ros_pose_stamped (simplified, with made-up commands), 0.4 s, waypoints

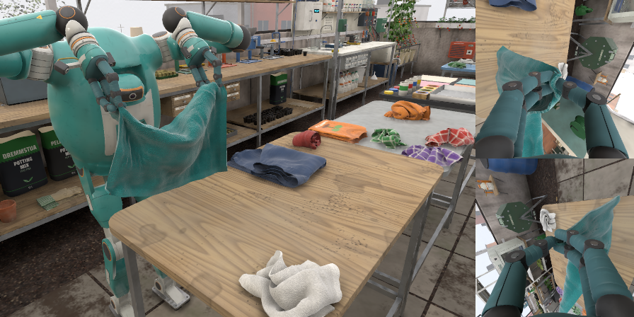R 519 -225 1137, 71 1 -70, -70 4 -71, 0, tips 0 -7 144, 12 8 146, -12 4 146. L 521 70 1135, 71 2 -70, 70 6 71, 0, tips 0 8 143, 12 -10 145, -12 -8 145. Base. Camera 1230 -560 1317, -65 65 -39, 71 70 -1
right_pose: {position: {x: 0.5192, y: -0.2248, z: 1.1371}, orientation: {x: -0.640, y: 0.663, z: -0.266, w: 0.282}}
right_gripper: {position: 0.0000}
right_thumb: {thumb_x: 0.0000, thumb_y: -0.0069, thumb_z: 0.1444}
right_index: {index_x: 0.0115, index_y: 0.0078, index_z: 0.1465}
right_middle: {middle_x: -0.0115, middle_y: 0.0043, middle_z: 0.1460}
left_pose: {position: {x: 0.5213, y: 0.0699, z: 1.1346}, orientation: {x: 0.630, y: 0.675, z: 0.271, w: 0.273}}
left_gripper: {position: 0.0000}
left_thumb: {thumb_x: 0.0000, thumb_y: 0.0080, thumb_z: 0.1431}
left_index: {index_x: 0.0115, index_y: -0.0097, index_z: 0.1451}
left_middle: {middle_x: -0.0115, middle_y: -0.0084, middle_z: 0.1447}
base: {forward: 0.0000, left: 0.0000, turn_left: 0.000}

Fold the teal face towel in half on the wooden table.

right_pose: {position: {x: 0.5222, y: -0.2235, z: 1.1361}, orientation: {x: -0.641, y: 0.664, z: -0.265, w: 0.281}}
right_thumb: {thumb_x: 0.0000, thumb_y: -0.0057, thumb_z: 0.1435}
right_index: {index_x: 0.0115, index_y: 0.0057, index_z: 0.1456}
right_middle: {middle_x: -0.0115, middle_y: 0.0039, middle_z: 0.1460}
left_pose: {position: {x: 0.5244, y: 0.0712, z: 1.1332}, orientation: {x: 0.630, y: 0.675, z: 0.270, w: 0.272}}
left_thumb: {thumb_x: 0.0000, thumb_y: -0.0101, thumb_z: 0.1326}
left_index: {index_x: 0.0115, index_y: 0.0073, index_z: 0.1371}
left_middle: {middle_x: -0.0115, middle_y: 0.0065, middle_z: 0.1377}
base: {forward: 0.0013, left: 0.0006, turn_left: 0.000}
